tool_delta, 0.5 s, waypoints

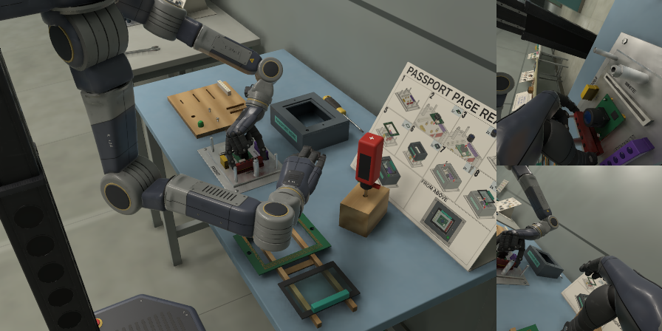R 69 697 887, 22 74 64, 25 -67 70, 96, tips 15 -12 123, 21 106 124, 4 106 125, -13 107 122, -28 104 102. L -45 808 1128, 21 87 -44, 90 1 44, 48, tips 15 -4 125, 16 -88 126, 6 -45 63, -10 -43 56, -22 -42 51. Base. Camera 845, -3 59 81, 100 6 0

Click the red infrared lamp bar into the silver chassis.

R501501500500500500500t500500500 L503500506499499501485t503466496i502534495m500500500r500501499l501500500 B500500500
